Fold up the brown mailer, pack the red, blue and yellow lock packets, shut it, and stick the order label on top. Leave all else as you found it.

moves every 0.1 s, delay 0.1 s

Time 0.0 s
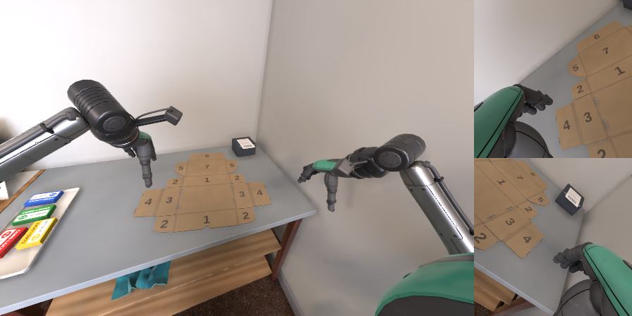C533 R561581334499600500464500593096t515488623i521606624m504606625r487607622l472604602e610583257 L443566336500600501536500407096t515512623i521394624m504394625r487393622l472396602e398550254 E479527

hold
E508510
E528535
E553565
E571588
E573590
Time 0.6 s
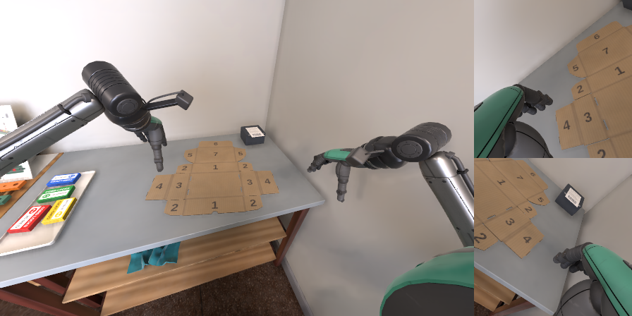C542 R573578327499600500476500597096t515488623i521606624m504606625r487607622l472604602e613579245 L457563344500600501524500403096t515512623i521394624m504394625r487393622l472396602e402546268 E486535

E556569
hold
hold
hold
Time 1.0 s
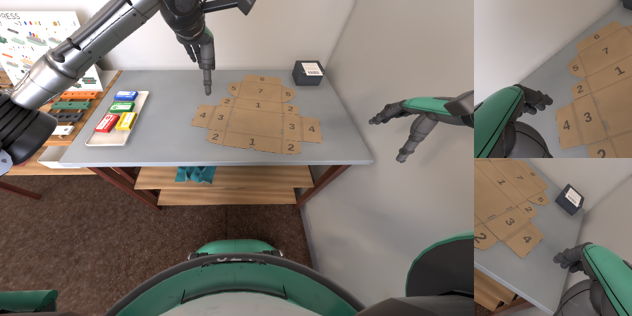C557 R593573313499600500498500600096t515488623i521606624m504606625r487607622l472604602e614574224 L483558355500600500502500400096t515512623i521394624m504394625r487393622l472396602e414541293 E499551

hold
hold
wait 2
B502505500
B507517498
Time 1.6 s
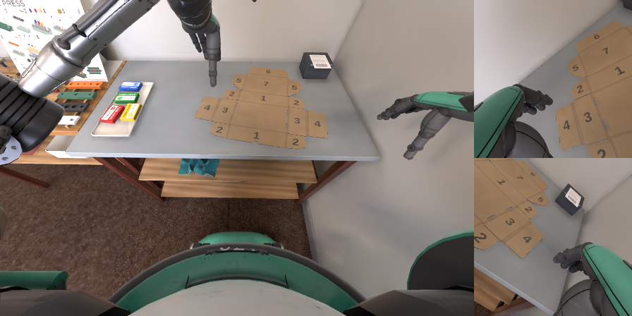C559 R595572312499600500499500600096t515488623i521606624m504606625r487607622l472604602e614574223 L486557355500600500501500400096t515512623i521394624m504394625r487393622l472396602e415541295 E500552

B512531497
B515539496
B515538497
B511526497
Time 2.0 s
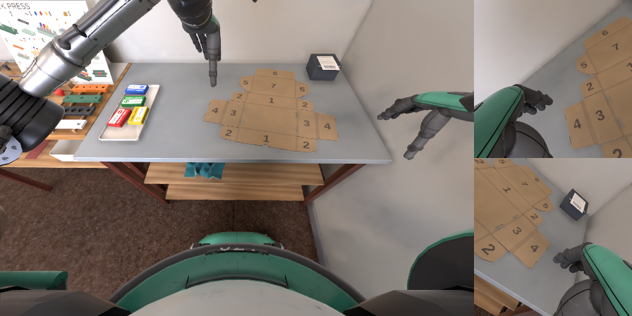C559 R595572312499600500499500600096t515488623i521606624m504606625r487607622l472604602e616574222 L486557355500600500501500400096t515512623i521394624m504394625r487393622l472396602e417541294 E500552

hold
hold
hold
hold
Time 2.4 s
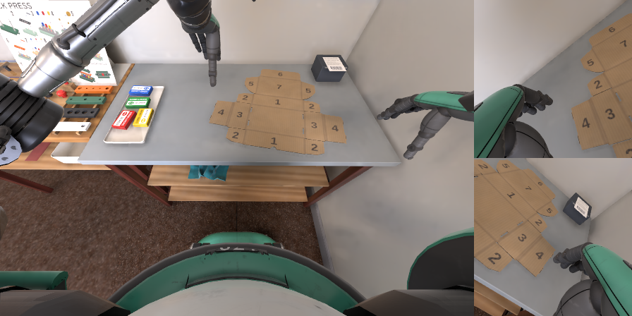C559 R595572312499600500499500600096t515488623i521606624m504606625r487607622l472604602e613574223 L485557355500600500500500400096t515512623i521394624m504394625r487393622l472396602e414541295 E500552

hold
L495501502
hold
hold
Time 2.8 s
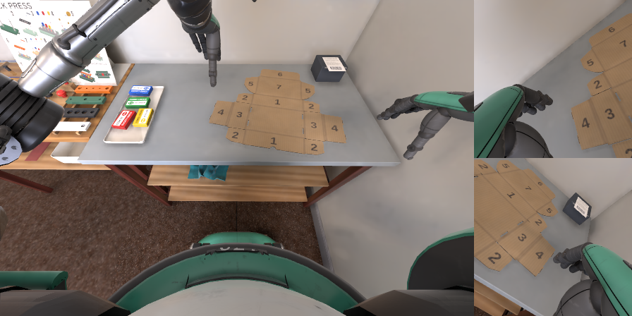C559 R595572312499600500499500600096t515488623i521606624m504606625r487607622l472604602e615574222 L486557355501600500501500400096t515512623i521394624m504394625r487393622l472396602e415541295 E500552

hold
hold
hold
R499504500e498507502 L499505501e505516501
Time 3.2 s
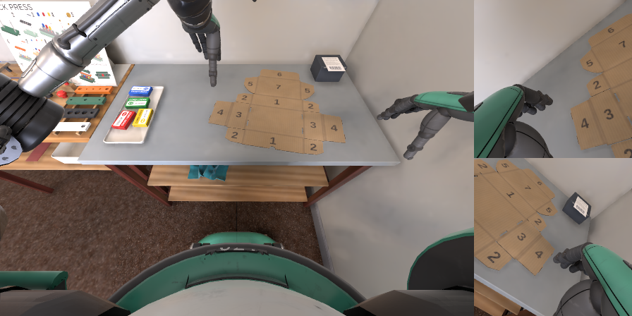C559 R595572312499600500499500600096t515488623i521606624m504606625r487607622l472604602e614574223 L486557355500600500501500400096t515512623i521394624m504394625r487393622l472396602e415541295 E500552

R500513500e495518505 L500514501e512538503
R500522501499500500500e494529507 L501523500499500500500e517553505
R501522501e495531508 L501523500e518554506
R500516501e495527507 L500516500e519546505
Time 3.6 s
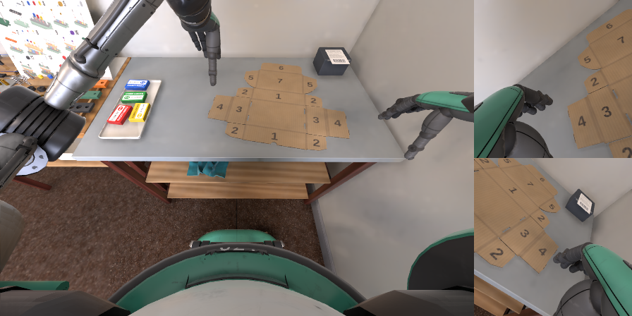C560 R595573310499600499499501600096t515488623i521606624m504606625r487607622l472604602e612574222 L486558353500600500500500400096t515512623i521394624m504394625r487393622l472396602e418548294 E500552

R500507499501500500500e496517506 Le519533502
R500499498e497507503 L500497498501500500500
hold
hold
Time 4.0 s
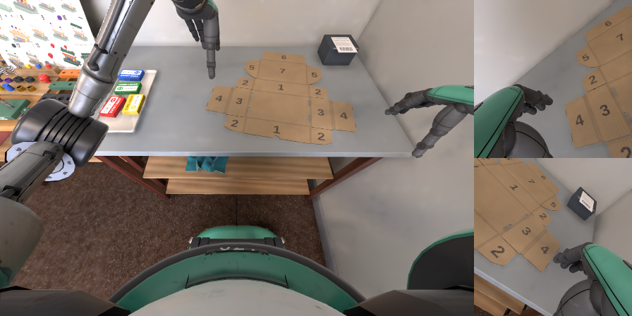C561 R595570307499600500499500600096t515488623i521606624m504606625r487607622l472604602e610577222 L486555351501600500500500400096t515512623i521394624m504394625r487393622l472396602e425557293 E500552

L500502500
R500501501t500501500i500499500m500499500r500499500l500499500 Lt500499500i500501500m500501500r500501500l500501500
R500502507501499500500t500506501i500494501m500493500r500493500l500495503 L501504506502503499500t500494501i500506501m500507500r500507500l500505503
R500503515504498501500t500511501i500489501m500488500r500488500l500492504 L503508513505506498500t500489501i500511501m500512500r500512500l500508504
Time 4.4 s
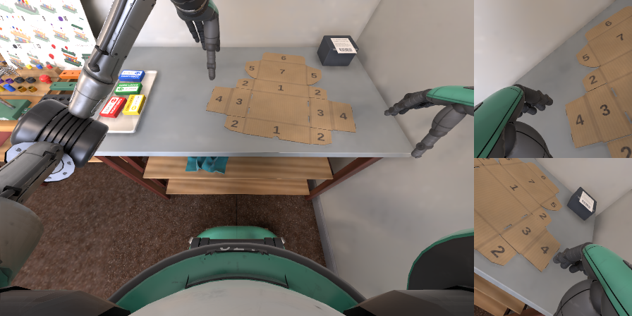C561 R595571308499600501499499600096t515490623i521603625m504605625r488605622l472603603e610577222 L486556352501600501499501400096t515510623i521397625m504396625r488395622l472397603e425557292 E500552

R500505526507496501500t500515501i500486501m500488500r500488500 L504514524508510497500t500485501i500514501m500512500r500512500
R501506536509494502500t500513500i500488500m500488500r500488500l501493503 L506519532511514495500t500487500i500512500m500512500r500512500l501507503
R501508547511492502500t500512500i500489500m500488500r500488500l501494503 L508524540514518494500t500488500i500511500m500512500r500512500l501506503
R501510555513491503500t500513500i500489500m500488500r500488500l500490503 L509527546516521493500t500487500i500511500m500512500r500512500l500510503
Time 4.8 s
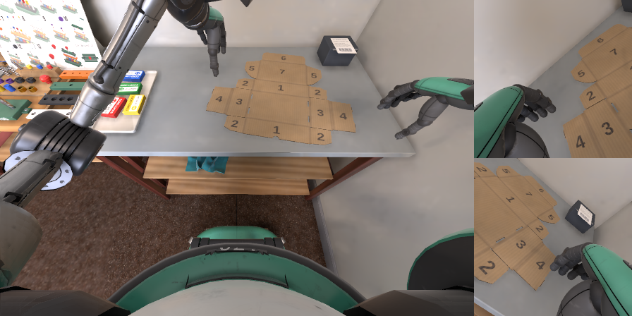C561 R595573323496599512491488599067t515506624i521587625m504589625r488589622l472594607e611577227 L488563364508599515481516403067t515494624i521413625m504411625r488411622l473406607e421562289 E500552

R502511559515491503500t500507500i500494500m500489500r500490500l500490502 L509529549517522492500t500493500i500506500m500511500r500511500l500510502
R503511560516491503500t500505500i500495500m500495500r500495500l500489501 L509530550517522491500t500495500i500505500m500505500r500505500l500511501
R502510559516491503500t500499500i500499500m500499500r500497500 L510529548517522492500t500501500i500501500m500501500r500503500
R502510557515491503500t500511499i500493499m500498499 L510528547517522492500t500489499i500507499m500502499
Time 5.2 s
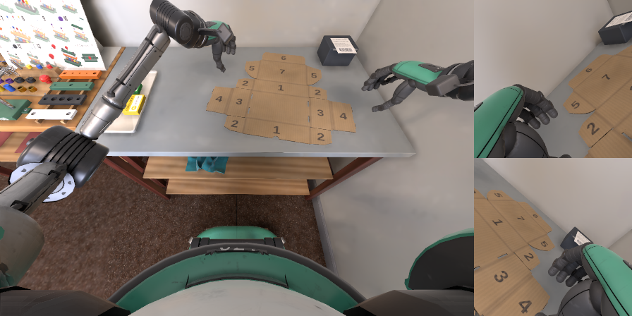C561 R595577348488595530479468592051t515514624i521580626m504580625r488580622l473579611e609578237 L493575385525592531455539420051t515486624i521420626m504421625r488421622l473420611e422566286 E500552

R502510555514491503500t500502500i500498500m500498500l500506499 L508527541516519492500t500498500i500502500m500502500r500501500l499494499
R503510554514492503500t501512498i500493499m500495499l500501499e484505536 L505527534514515493500t500488498i500507499m500505499l500499499
R502512553515492503500t500497500i500501500m500499500 L505528524511511495500t500503500i500499500m500500501
R501516549514492502500 L505530512506506497500
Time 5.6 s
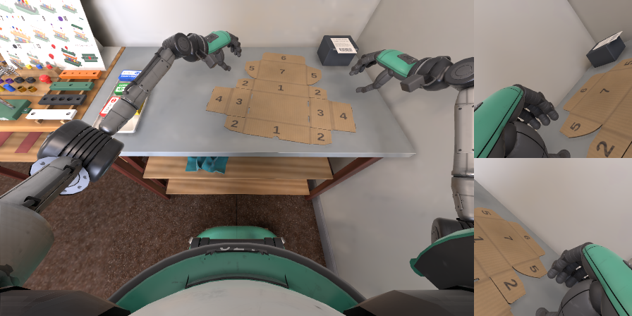C561 R595581368481588543471453583039t516521624i521575625m504576625r488579622l473582609e606579248 L495584399539583540444555439039t515479624i521425625m504424625r488421622l473418609e428565289 E500552

R500521540512493502500m500502501 L505530502
R497526523 L503527498501500500500
R495529508 L502521497
R496529500 L501511497
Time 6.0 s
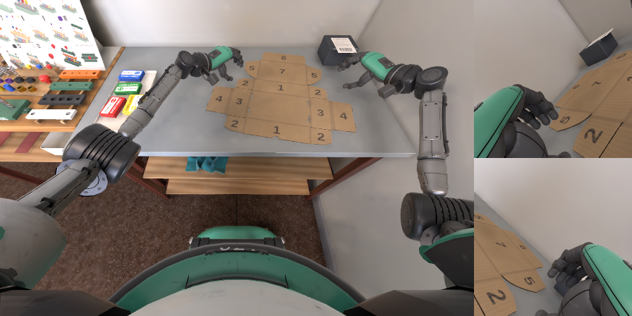C561 R594590382475581552466442574046t515517624i521577625m504578626r488579622l473580609e598579260 L497596400541581541443558442046t515483624i521423625m504422626r488421622l473420609e436568289 E500552

R497523498
R498513498
hold
R500499500
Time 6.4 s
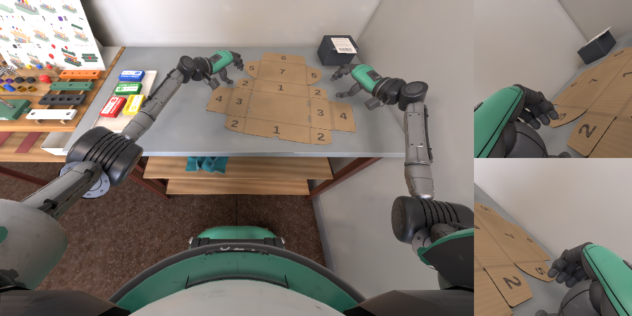C561 R592597382475581553466442574046t515517624i521577625m504578626r488579622l473580609e595582260 L497598400541581541443558442046t515483624i521423625m504422626r488421622l473420609e437569288 E500552

hold
hold
R499504500 L499505501
R497508500 L499510502
R496510499500499500500 L500511501
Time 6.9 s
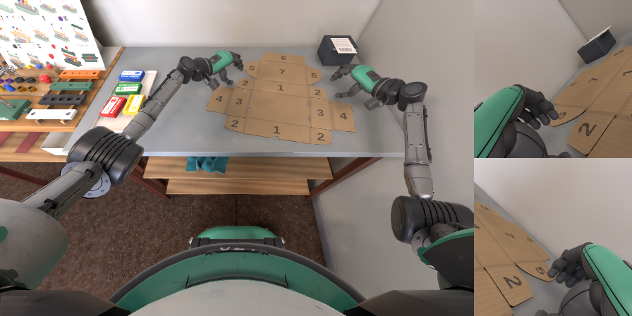C561 R592598382475581553466442574046t515517624i521577625m504578626r488579622l473580609e595582260 L497599400541581541443558442046t515483624i521423625m504422626r488421622l473420609e437569289 E500552

R498508499 L501508499
R499507499 L501509499t499503501
R499507500t500497501 L501509500t500505501
Rt501496501 Lt500507501
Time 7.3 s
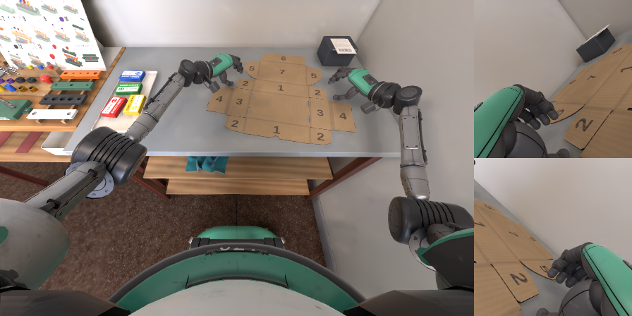C561 R592600382475581553465441573043t514520623i521577625m504578626r488579622l473580609e594583260 L497601401541581542443559443041t515478623i521423625m504422626r488421622l473420609e439569289 E500552

Rt501494501 Lt500509501
Lt500510501
R499506502500500500500t502492501 Lt500512501
Rt502491501 Lt500513502
L502507500t500514502
R494504499t502490501 L504506495t500515501
R488503495t502489501 L505505490t500515501
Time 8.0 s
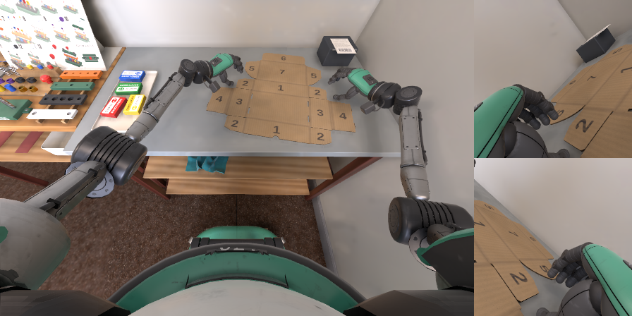C561 R592600382475581553465441573043t514520624i521577625m504578626r488579622l473580609e594583260 L497600401541581542443559443042t514480624i521423625m504422626r488421622l473420609e439569290 E500552

R483503491500499500500 L501505485t502516501
R480504488500498500500t503489501 L494505481t504516501
R477504487499497501500t503489501 L485506478t504516500e471512483
R474505486499495501500t504489501 L477506477t504516500
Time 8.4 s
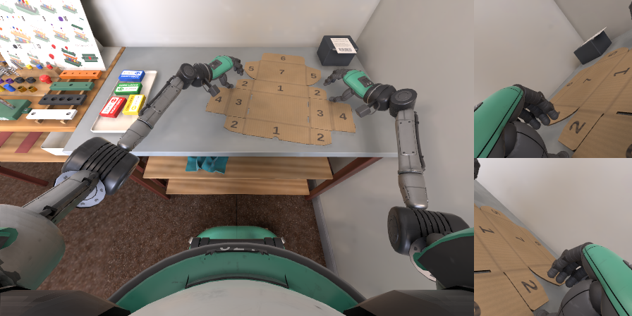C561 R585600378475581553464441572045t513518624i521577625m504578626r488579622l473580609e594585255 L497600394541581542443559443044t514482625i521423625m504422626r488421622l473420609e433573285 E500552

R469505483499494500500 L470507474499499500500t503516500
R465506481499494500500 L465507470t501516500
R462506479499493501500t505490500 L463507467
R461507479499493501500t506490500 L462507467499501500500t499516499
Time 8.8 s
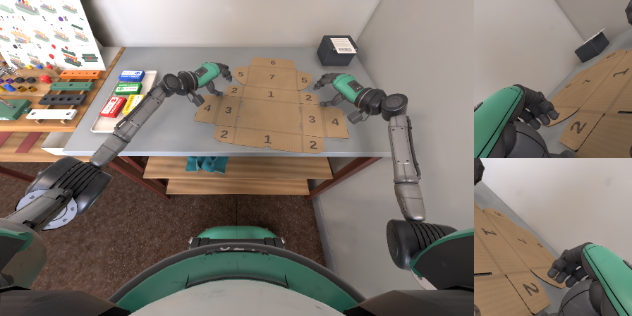C561 R572599369470581551458441569046t513516625i521577625m504578626r488579622l473580609e593589248 L483600382541581543444559442045t518483625i521423625m504422626r488421622l473420609e415577273 E500552

R461507479499493501500 L463507467t498516499
R461507479499493501500t507490500 L463507468t497517499
R461507479499493501500 L463507467t496516500
R462507479499493501500 L463507467t496516500
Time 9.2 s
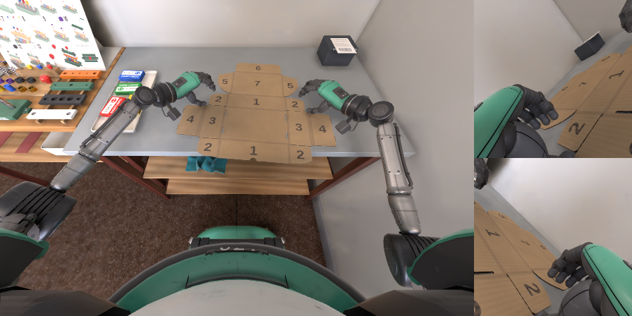C561 R559599362466581548452441566046t514516624i521577625m504578626r488579622l473580609e591591243 L470599370541581542444559442046t517484624i521423625m504422626r488421622l473420609e404577263 E500552

R461507479499493501500 L463507467
R461507479499493500500t506489501 L463508468
R463507480499493500500 L465507469
R465507481499494501500 L468507471
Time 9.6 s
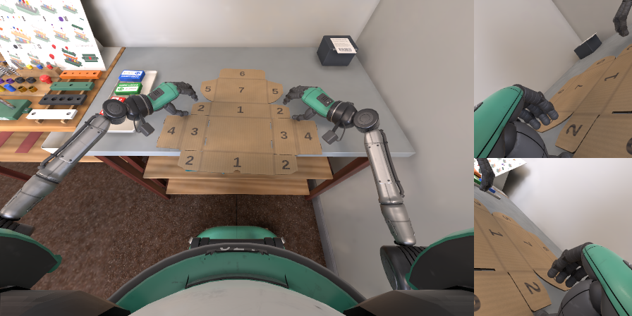C561 R544599353462581545447441561046t515517624i521577625m504578626r488579622l473580609e589593239 L456599357541581542443559442046t515483624i521423625m504422626r488421622l473420609e393574248 E500552

R470507484499495501500 L473507475t498517500e486490471
R474507486499496501500t506488501 L477507480e490492476
R481507490499497501500 L483507486499500500500e495496482
R486506493499497501500t507487501 L489506490e497498487
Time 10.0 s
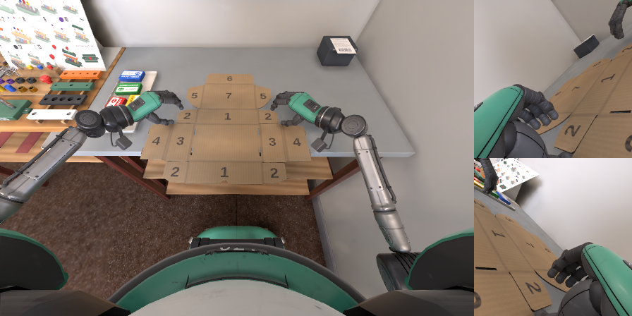C561 R534599347459581542443441558045t515517624i521577625m504578626r488579622l473580609e587594236 L446600348541581542443559443046t515483624i521423625m504422626r488421622l473420609e387570237 E500552

R491501496 L494501494e497496493
R494496498t507487500 L497496497t499517499e496495497
R497496500 L499496499e497496500
Rt502493499 Le499499500
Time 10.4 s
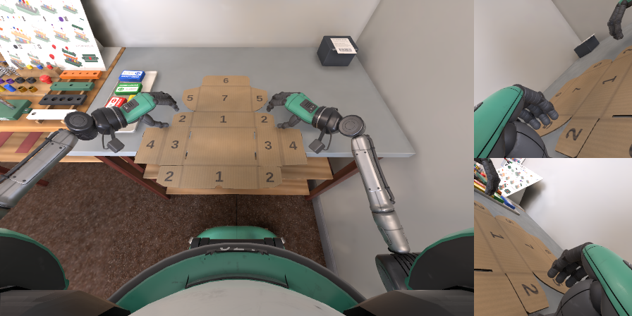C561 R531597345458581541442442557054t521509625i521577625m504578626r488579622l473580609e587594235 L444598345541581542443558442055t514492624i521423625m504422626r488421622l473420609e385567233 E500552

Rt499497500 L500500500t500506499
Rt497500500 Lt500503500
Rt495501500 Lt500499500
Rt495503500 Lt500497500
Rt495504500 Lt500496500
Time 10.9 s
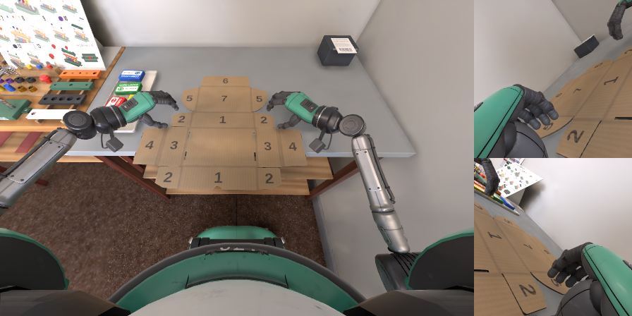C561 R532597345458581541442441557054t518508625i521577625m504578626r488579622l473580609e587594235 L444598345541581541443558442056t514493624i521423625m504422626r488421622l473420609e385568234 E500552

Rt497506500 Lt500494500
Rt499506500 Lt500493500
hold
R501500502 L502500502 B498501500
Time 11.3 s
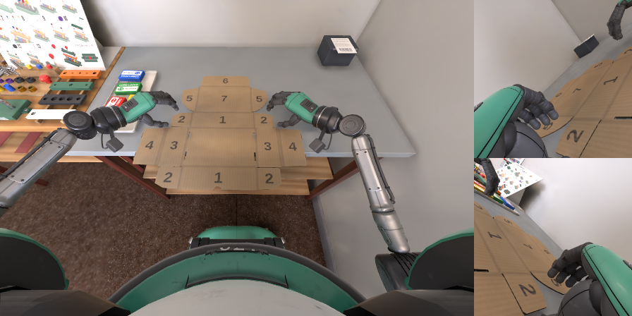C561 R532598345458581541442441557048t515514625i521577625m504578626r488579622l473580609e587594235 L444598345541581541443558442049t515487624i521423625m504422626r488421622l473420609e385568233 E500552

R503500504 L503500504t500498500 B496503500
R504499505 L504499505 B494504500
R504498506 L504500506 B493505500
R506499509 L505500509 B491506500
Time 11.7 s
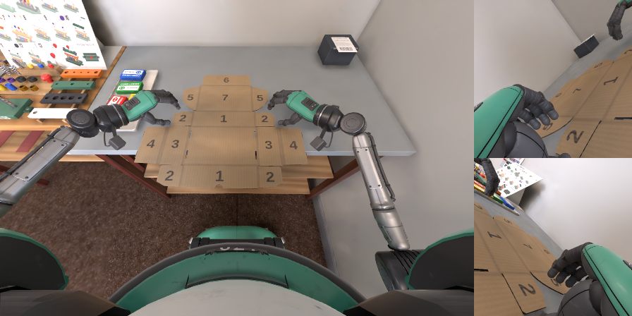C561 R533597347458581541442441557047t515516625i521577625m504578626r488579622l473580609e588594236 L445598347541581541443558442047t515484624i521423625m504422626r488421622l473420609e386568235 E500552

R507501511 L507500510 B490507500
R507500511 L508499511 B489507500
R508500511e497500509 L508500512 B488508500
R510499513 L509500513 B487509500
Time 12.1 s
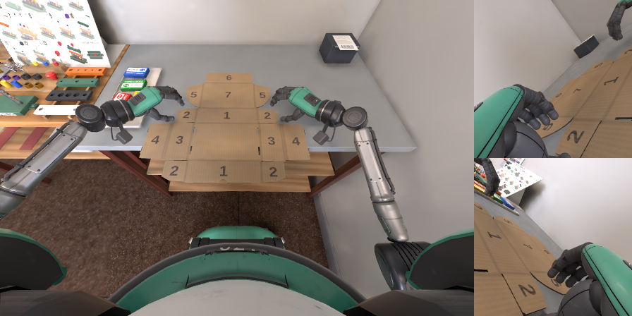C561 R535598351458581541442441557047t515516625i521577625m504578626r488579622l473580609e588593240 L448598352541581541443558442047t515484624i521423625m504422626r488421622l473420609e388570240 E500552

R509499514 L509500513 B486509500
R509499514 L509500514 B486509501
R509500513 L509499514 B486509501
R509500513500501500500 L509499513 B486509500
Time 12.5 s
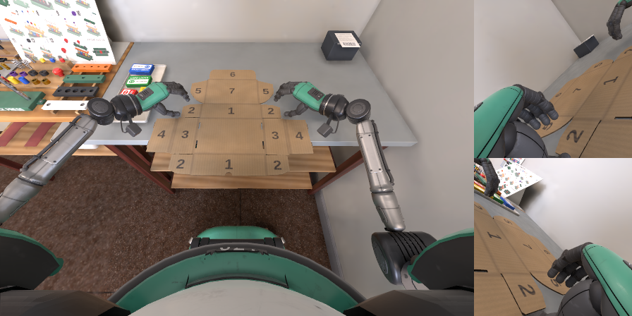C561 R539597357458581541442441557047t515516625i521577625m504578626r488579622l473580609e588592245 L451598358541581541443558442047t515484624i521423625m504422626r488421622l473420609e391572246 E500552

R508500513 L508500513 B487508500
R508500512 L508500512 B488508500
R508499511 L507499511 B489508500
R507500510 L507500510 B489507500
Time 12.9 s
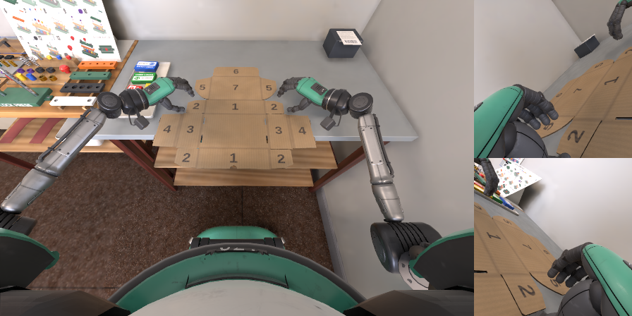C561 R542598362458581541442442557047t515516625i521577625m504578626r488579622l473580609e588591250 L455598363541581542443558442047t515484624i521423625m504422626r488421622l473420609e394574251 E500552

R506499508 L505500508 B491505500
R505500506 L505499507 B493504500
R505500505 L505500505 B495504500
R502501504 L503501504 B496503500
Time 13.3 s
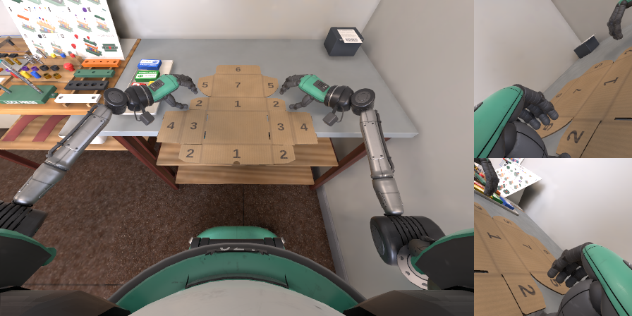C561 R545597366458581541442442557047t515516625i521577625m504578626r488579622l473580609e588590253 L457598366541581542443558442047t515484624i521423625m504422626r488421622l473420609e396575255 E500552

R500500502
hold
hold
hold
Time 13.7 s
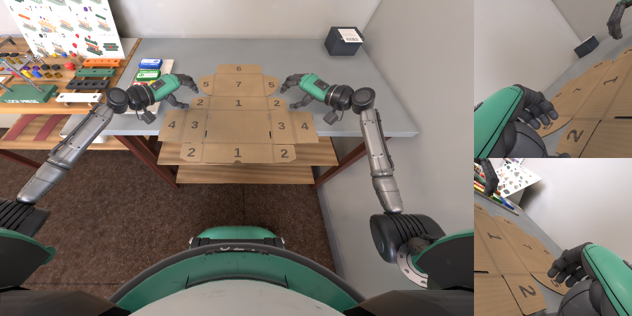C561 R545597366458581541442442557047t515516625i521577625m504578626r488579622l473580609e588590253 L457598367541581542443558442047t515484624i521423625m504422626r488421622l473420609e397575255 E500552

R500500500
hold
hold
hold
R500501500 L500501500
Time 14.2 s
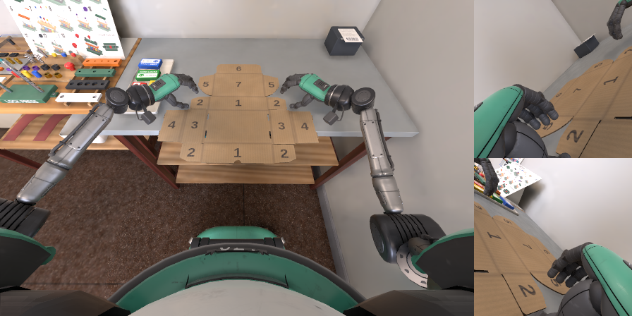C561 R545598366458581541442442557047t515516625i521577625m504578626r488579622l473580609e588590253 L457598367541581542443558442047t515484624i521423625m504422626r488421622l473420609e397575255 E500552

Re499497499 Le503498499
R500501499e497492498 Le505495499
Re495486497 Le508491498
Re494483497 L500501499e510490497
